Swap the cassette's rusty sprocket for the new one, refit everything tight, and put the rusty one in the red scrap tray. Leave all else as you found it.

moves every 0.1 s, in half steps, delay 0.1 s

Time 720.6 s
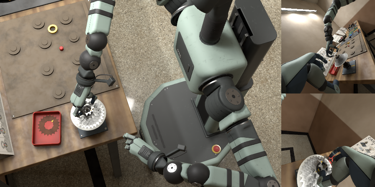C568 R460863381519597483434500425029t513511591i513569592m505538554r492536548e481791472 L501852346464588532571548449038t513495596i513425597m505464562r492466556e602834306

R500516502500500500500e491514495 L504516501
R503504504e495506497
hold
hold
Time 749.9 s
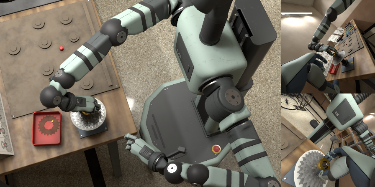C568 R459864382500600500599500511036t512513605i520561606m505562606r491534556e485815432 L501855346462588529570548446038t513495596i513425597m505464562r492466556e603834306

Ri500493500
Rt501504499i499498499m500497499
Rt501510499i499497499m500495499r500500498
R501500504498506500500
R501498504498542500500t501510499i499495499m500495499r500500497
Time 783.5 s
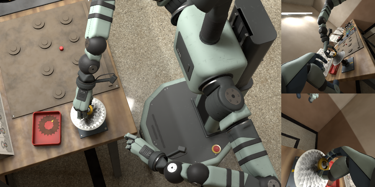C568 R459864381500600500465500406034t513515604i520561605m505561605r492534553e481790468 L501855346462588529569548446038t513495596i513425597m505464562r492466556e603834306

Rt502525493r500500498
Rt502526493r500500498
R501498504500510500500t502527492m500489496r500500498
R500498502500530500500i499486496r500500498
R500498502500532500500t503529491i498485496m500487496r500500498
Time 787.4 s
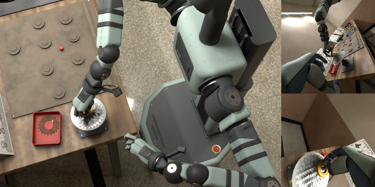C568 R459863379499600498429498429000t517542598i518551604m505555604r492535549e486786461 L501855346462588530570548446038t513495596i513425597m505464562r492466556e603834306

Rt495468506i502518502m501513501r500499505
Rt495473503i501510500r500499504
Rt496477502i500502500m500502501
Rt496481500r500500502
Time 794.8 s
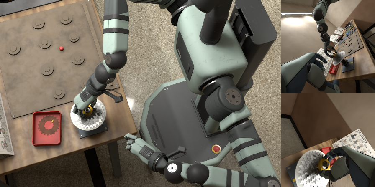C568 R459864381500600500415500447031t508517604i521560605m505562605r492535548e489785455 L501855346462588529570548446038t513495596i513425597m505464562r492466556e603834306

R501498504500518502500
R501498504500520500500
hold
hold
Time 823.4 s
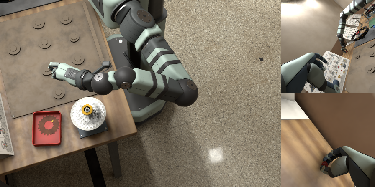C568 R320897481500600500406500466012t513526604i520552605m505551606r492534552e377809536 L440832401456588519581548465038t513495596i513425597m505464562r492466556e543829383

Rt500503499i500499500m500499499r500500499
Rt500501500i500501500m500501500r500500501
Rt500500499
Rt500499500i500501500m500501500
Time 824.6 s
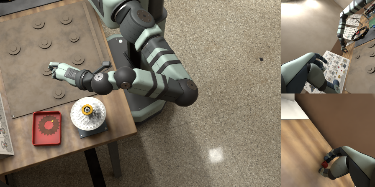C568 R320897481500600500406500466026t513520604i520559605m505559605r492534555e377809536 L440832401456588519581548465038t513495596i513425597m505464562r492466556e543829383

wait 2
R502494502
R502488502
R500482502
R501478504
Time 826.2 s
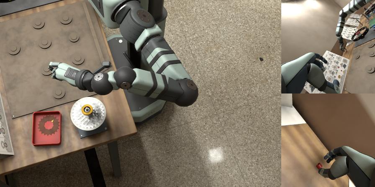C568 R320890481500600500406500466028t513518605i520561606m505557604r492534555e378805537 L440832401456588519581548465038t513495596i513425597m505464562r492466556e543829383

Rt500474498i496524498m500483467
Rt500480497i495516497m501491472
Ri495508498
Rm500498493
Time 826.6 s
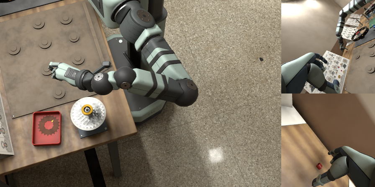C568 R320890481500600500406500466059t513491604i514588604m505536567r492534555e378805537 L440832401456588519581548465038t513495596i513425597m505464562r492466556e543829383

Rm500500496
hold
Rm500501498
Rt500506501i500498501
Rt500510501i500494501
Rt500512501i500491501
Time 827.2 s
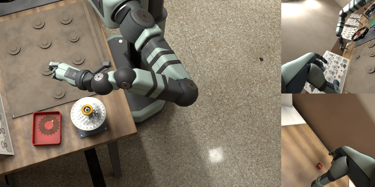C568 R320890481500600500406500466059t513491604i513587604m505537563r492534555e378805537 L440832401456588519581548465038t513495596i513425597m505464562r492466556e543829383

Rt500512500i500490500
Rt500511500i500490500
Rt500511500i500490500
Rt500511500i500489500
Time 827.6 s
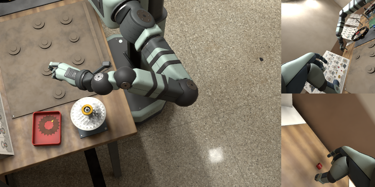C568 R320890481500600500406500466036t513507604i513573605m505537562r492534555e378805537 L440832401456588519581548465038t513495596i513425597m505464562r492466556e543829383

Rt500505500i500489500
Rt500502500i500496500
Rt500502500i500496500
Rt500503500
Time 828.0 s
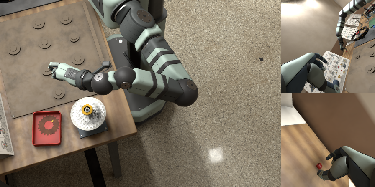C568 R320890481500600500406500466023t513514605i513563606m505537562r492534555e378805537 L440832401456588519581548465038t513495596i513425597m505464562r492466556e543829383

Rt500504500
Ri500495499
Rt500506499i501492499m500500497r500500498
Rt500501500i500499500m501500500r500500501
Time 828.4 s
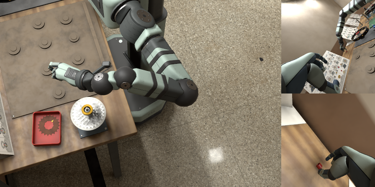C568 R320890481500600500406500466016t513518604i513558605m505537562r492534555e378805537 L440832401456588519581548465038t513495596i513425597m505464562r492466556e543829383

Ri500503500m500500501r500500501
Rr500500501
hold
hold
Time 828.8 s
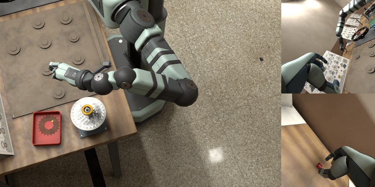C568 R320890481500600500406500466017t513519604i513560605m505536562r492534556e378805537 L440832401456588519581548465038t513495596i513425597m505464562r492466556e543829383

R502508502500508500500
R502518502500514500500
R502522502500516500500
R502518502498514502500
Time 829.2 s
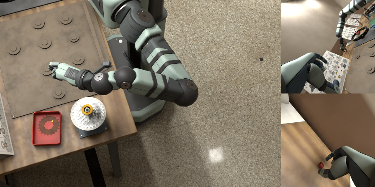C568 R320893481500600500403500475018t513518605i513561605m505537563r492534556e378807534 L440832401456588519581548465038t513495596i513425597m505464562r492466556e543829383

R502514502500510500500
R500510502500504500500
R500508502
R503508504
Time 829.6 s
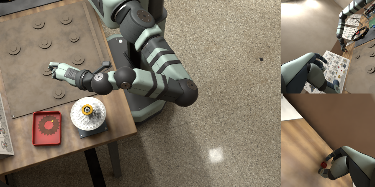C568 R320896481500600500402500479018t513518605i513561605m505537563r492534556e377808533 L440832401456588519581548465038t513495596i513425597m505464562r492466556e543829383

R502506502
R500502502
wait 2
Rt500504500i500498500
Rt500506500i500497500
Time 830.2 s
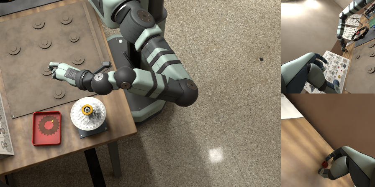C568 R320897481500600500402500479018t513518605i513561605m505537563r492534556e377809533 L440832401456588519581548465038t513495596i513425597m505464562r492466556e543829383

Ri500496500
Rt500505500
Rt500504500i500497500
Rt500504500i500497500
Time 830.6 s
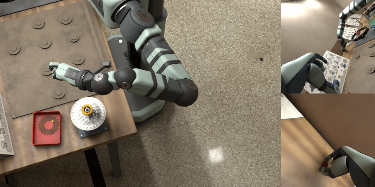C568 R320897481500600500402500479010t513525605i513557605m505537563r492534556e377809533 L440832401456588519581548465038t513495596i513425597m505464562r492466556e543829383

Rt500505500i500497500
Rt500505500i500497500
Rt500505500i500497501
Rt500501499i499500500
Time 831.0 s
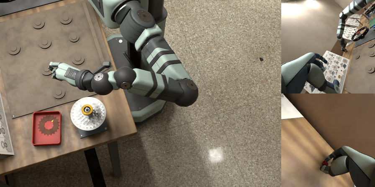C568 R320897481500600500402500479005t513528605i513555606m505537563r492534556e377809533 L440832401456588519581548465038t513495596i513425597m505464562r492466556e543829383

Rt500505498i500496499m500500499r500500499
Rt501507497i501493497m500500497r500500497
Rt500507498
Rt500507498i501493498m500500497
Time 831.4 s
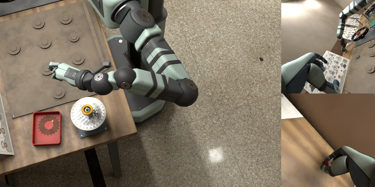C568 R320897481500600500402500479003t513529604i513554605m505537560r492534553e377809533 L440832401456588519581548465038t513495596i513425597m505464562r492466556e543829383

Rm500500497r500500498
Rr500500498
Rm500500497r500500498
R500496502
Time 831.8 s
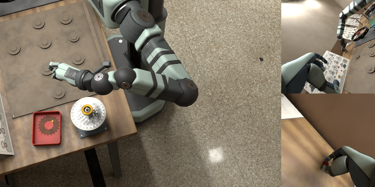C568 R320897481500600500402500479003t512530604i513554605m505537558r492534551e377809533 L440832401456588519581548465038t513495596i513425597m505464562r492466556e543829383

R500492502m500500497r500501498
R502490502
R502490502
R500490502
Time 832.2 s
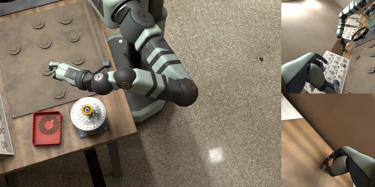C568 R320896481500600500402500479003t512530604i513554605m505537555r492535549e377808533 L440832401456588519581548465038t513495596i513425597m505464562r492466556e543829383

R500490502m500501500r500501499
R500492502
hold
hold
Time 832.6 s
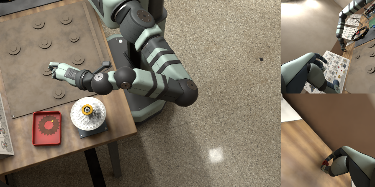C568 R320894481500600500402500479003t512530604i513554605m505538554r492536548e378807533 L440832401456588519581548465038t513495596i513425597m505464562r492466556e543829383

R503498504
hold
hold
R500482502
R500464502e503488508
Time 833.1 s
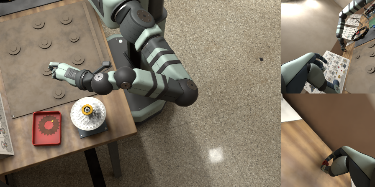C568 R320893481500600500402500479003t512530604i513554605m505538554r492536548e378806534 L440832401456588519581548465038t513495596i513425597m505464562r492466556e543829383

R504456501
R510458500
R524462500500496500500
R540468500500490500500
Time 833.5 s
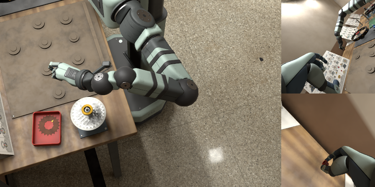C568 R322884481500600500403500477003t512530604i513554605m505538554r492536548e380801536 L440832401456588519581548465038t513495596i513425597m505464562r492466556e543829383

R556480497500486500500
R570492497500484500500
R576496496500484500500
R576498496500484498500
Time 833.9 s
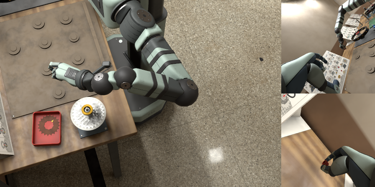C568 R337881479499600500406499466003t512530604i513554605m505538554r492536548e382796542 L440832401456588519581548465038t513495596i513425597m505464562r492466556e543829383

R576498494500482498500
R576498494500482500500
R576498496500484500500e506494509
R574498496500484500500
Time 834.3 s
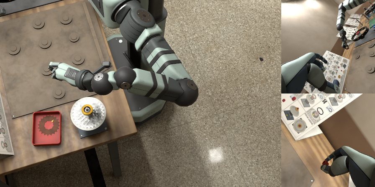C568 R351881478500600500410500456003t512530604i513554605m505538554r492536548e384794544 L440832401456588519581548465038t513495596i513425597m505464562r492466556e543829383

R562498498500486498500
R550498498500488498500
R528500499
R508500501500498500500
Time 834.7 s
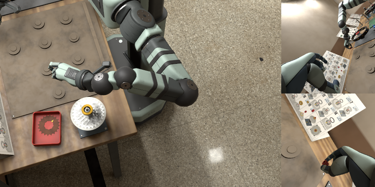C568 R364881477500600500415500447003t512530604i513554605m505538554r492536548e385792545 L440832401456588519581548465038t513495596i513425597m505464562r492466556e543829383

hold
hold
hold
B498504498
B494512496
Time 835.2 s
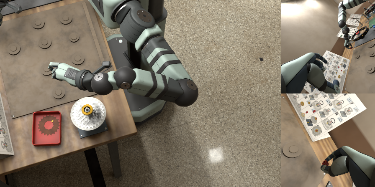C568 R364881477500600500415500447003t512530604i513554605m505538554r492536548e385792545 L440832401456588519581548465038t513495596i513425597m505464562r492466556e543829383

B490521493
Rt501506498 B487529490
B484536487
B480543484
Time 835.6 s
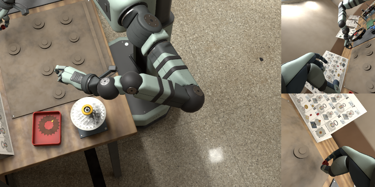C568 R375881474500600500414500450003t513530604i513554605m505538554r492536548e398792541 L448832395457588520580548463038t513495596i513425597m505464562r492466556e551829374

R504498499 B477548482
B475553480
B474557479
B473560478
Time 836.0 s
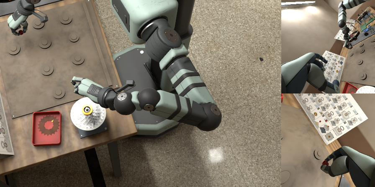C568 R392881468500600500411500454003t513530604i513554605m505538554r492536548e416792535 L461832386458588522578548459038t513495596i513425597m505464562r492466556e561829362

B472562478
B471563477
B472562477
B473559478
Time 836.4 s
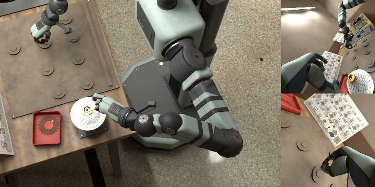C568 R418881456500600500408500461003t513530604i513554605m505538554r492536548e450792520 L481832369460588526574548453038t513495596i513425597m505464562r492466556e579829335

B475556479
B476553481
B478547483
B481541485
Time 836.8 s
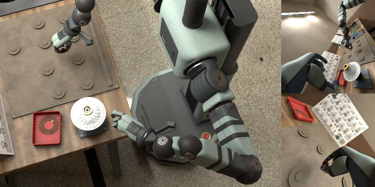C568 R437881446500600500406500467003t513530604i513554605m505538554r492536548e472792509 L494832355461588528571548448038t513495596i513425597m505464562r492466556e590829316

B484534487
B487527490
B491520493
B495511496
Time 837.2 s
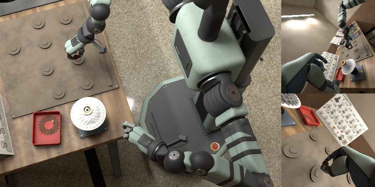C568 R446881441500600500405500470003t513530604i513554605m505538554r492536548e482792503 L501832348462588529570548446038t513495596i513425597m505464562r492466556e595829307

hold
hold
B500500500
R500498500 L502498500
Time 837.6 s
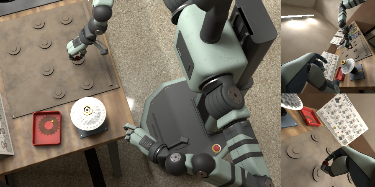C568 R447881441500600500405500470003t513530604i513554605m505538554r492536548e485792501 L501832348463588529569547446038t513495596i513425597m505464562r492466556e596829305

R499496496 L501498496 B498500500
R495498497 L495500497 B495500500
R492500499 L490500500 B493500500
R488498500 L488498500 B492500500
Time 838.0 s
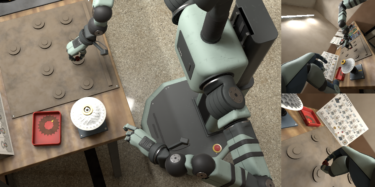C568 R447881440500600500405500470003t513530604i513554605m505538554r492536548e486792501 L501832347463588530569548446038t513495596i513425597m505464562r492466556e597828305

R483498497 L484498499 B491500500
R481500495 L481498495 B489500500
R479500493 L479498493 B488500500
R477498494 L477498496 B487500500
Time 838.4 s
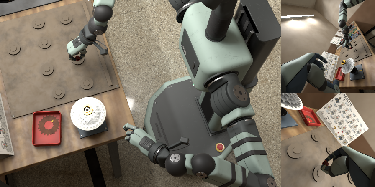C568 R447881440500600500405500470003t513530604i513554605m505538554r492536548e489793501 L501832347463588530569548446038t513495596i513425597m505464562r492466556e598827306

R475498494 L475498494 B486500500
R472500492 L473500494 B485500500
R472498492 L472500492 B484500500
R472498492 L472498492 B484500500
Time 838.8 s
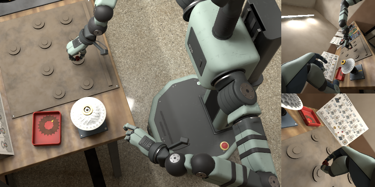C568 R447881440500600500405500470003t513530604i513554605m505538554r492536548e494794500 L501832347463588530569548446038t513495596i513425597m505464562r492466556e599824307

R470498493 L472498492 B484500500
R472498492 L473498494 B485500500
R472500490 L471500495 B485500500
R472500492 L472500492 B485500500
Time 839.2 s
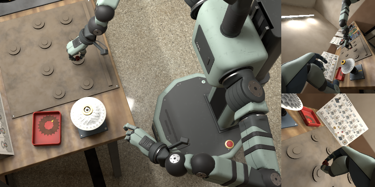C568 R447881440500600500405500470003t513530604i513554605m505538554r492536548e499795499 L501832347463588530569548446038t513495596i513425597m505464562r492466556e600822309

R475500494 L474498492 B485500500
R479498495 L479498495 B487500500
R481498495 L481498497 B488500500
R481500495 L481498497 B489500500
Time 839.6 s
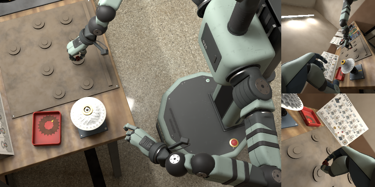C568 R447881440500600500405500470003t513530604i513554605m505538554r492536548e502796498 L501832347463588530569548446038t513495596i513425597m505464562r492466556e601820310

R483500497 L483498497 B491500500
R488498498 L488498498 B493500500
R489498498 L489500498 B494500500
R492500499 L494500499 B496500500
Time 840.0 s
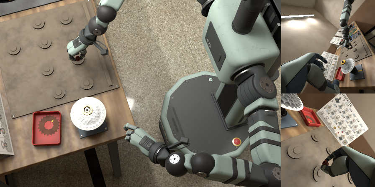C568 R447881440500600500405500470003t513530604i513554605m505538554r492536548e506797497 L501832347463588530569548446038t513495596i513425597m505464562r492466556e602819312

L498498502 B498500500
hold
L500498502
hold
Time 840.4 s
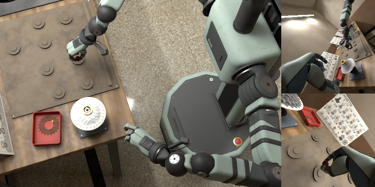C568 R447881440500600500405500470003t513530604i513554605m505538554r492536548e506797496 L501832347463588530569548446038t513495596i513425597m505464562r492466556e602819312

hold
hold
R506478497503494508500
R509456492507488515500
R512442488507484521500
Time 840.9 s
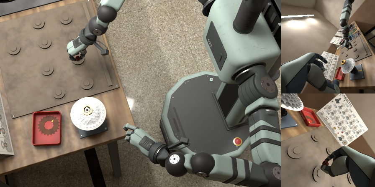C568 R447879440498600501405498469003t513530604i513554605m505538554r492536548e507796497 L501832347463588529569548446038t513495596i513425597m505464562r492466556e602819312

R514436486510480523500
R515436481510480523500
R515442477510480525500
R513456478510478525500
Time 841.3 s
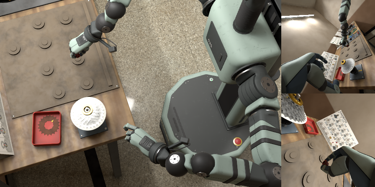C568 R449864436478597507413484453003t513530604i513554605m505538554r492536548e513786496 L501832347462588530569548446038t513495596i513425597m505464562r492466556e602819312

R511468480510478527500
R509476480510478527500
R509478480510478527500
R511480478510478527500
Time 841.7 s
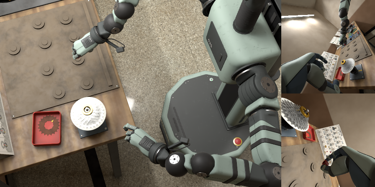C568 R451857430458590509427472438003t513530604i513554605m505538554r492536548e516783495 L501832347462588530569548446038t513495596i513425597m505464562r492466556e602819312

R510480476510478527500e499500496
R510482476510478527500
R510482476510476527500
R510482476510476527500
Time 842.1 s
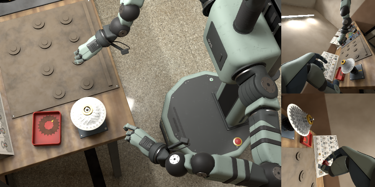C568 R452853425439579508445465424003t513530604i513554605m505538554r492536548e516782494 L501832347462588530569548446038t513495596i513425597m505464562r492466556e602819312

R510484474510478527500
R510486474508478527500
R510490474508478527500
R508492474510478527500
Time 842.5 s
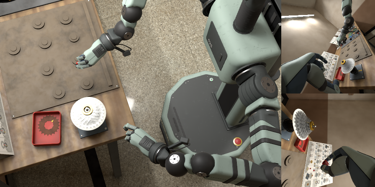C568 R454849418423564502466462414003t513530604i513554605m505538554r492536548e516782493 L501832347462588530569548446038t513495596i513425597m505464562r492466556e602819312

R508492472510476527500
R509494468510476527500
R510496464510478527500
R510500462510478527500
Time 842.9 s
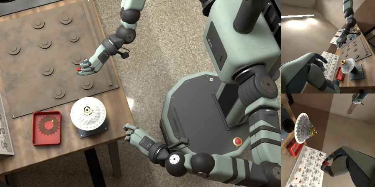C568 R455847411412548492489466407003t513530604i513554605m505538554r492536548e515783489 L501832347462588529569548446038t513495596i513425597m505464562r492466556e602819312

R510504460510476527500
R510506460510476527500
R510508460510478527500
R510508460508478527500e483528458
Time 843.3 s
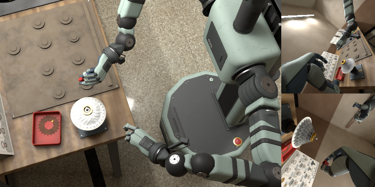C568 R456848401407531480512474404003t513530604i513554605m505538554r492536548e512787480 L501832347462588529569548446038t513495596i513425597m505464562r492466556e602819312

R509510458508478527500e483532460
R509512458510476527500
R510512460510476527500
R508508462510478527500
